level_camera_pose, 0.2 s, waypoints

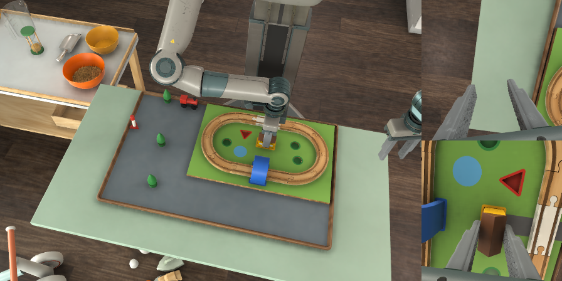R 194 1152 760, -1 100 0, 22 0 97, 37. L 560 1035 623, 0 100 0, -100 0 -8, 52. Base. Camera 1203, 0 84 55, 100 1 0
R549788440499600500522500597037 L640759406500600500400500492052 B500500500

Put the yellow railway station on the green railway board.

R549789440498600499521501598049
